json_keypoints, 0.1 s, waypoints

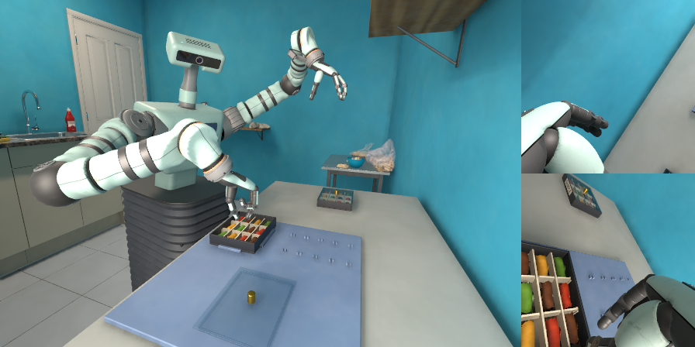R 531 -230 97, 1 2 -100, 63 77 2, 4, tips 13 27 104, 13 51 105, 5 37 60. L 561 159 378, 0 0 -100, -100 0 0, 81, tips 13 10 103, 18 -89 104, 3 -90 105. Camera 868 -657 329, -55 80 -24, 82 57 2
{"right": {"points": [530.1, -231.9, 216.9, 523.2, -239.3, 96.7, 538.5, -220.6, 97.1], "thumb": [13.0, 27.0, 104.0], "index": [13.3, 50.8, 105.0], "middle": [5.3, 36.7, 60.5]}, "left": {"points": [561.6, 159.0, 498.0, 511.0, 159.2, 378.1, 611.6, 159.1, 377.9], "thumb": [12.7, 10.3, 103.3], "index": [17.8, -89.0, 104.3], "middle": [3.4, -89.5, 105.3]}}

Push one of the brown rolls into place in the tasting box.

{"right": {"points": [535.2, -221.3, 214.1, 531.1, -230.9, 93.8, 541.1, -206.3, 94.4], "thumb": [13.0, 25.3, 104.6], "index": [12.8, 53.3, 105.6], "middle": [5.2, 36.8, 61.9]}, "left": {"points": [561.7, 159.7, 497.8, 511.3, 159.8, 377.9, 611.9, 159.8, 377.8]}}
